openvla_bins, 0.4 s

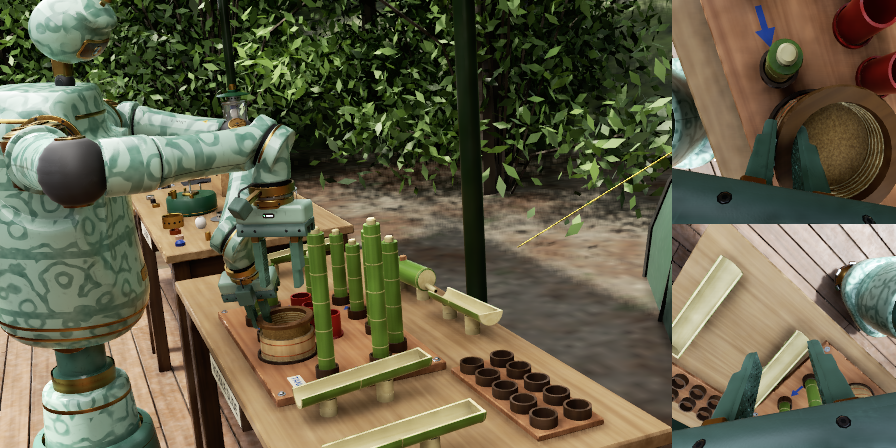R -84 85 1279, 9 97 24, -96 2 29, 45. L -152 198 1694, 21 82 54, 97 -11 -22, 15. Base. Camera 660, -8 -97 -23

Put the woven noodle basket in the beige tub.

128 128 128 128 128 128 103 129 145 132 128 128 128 0 128 128 128
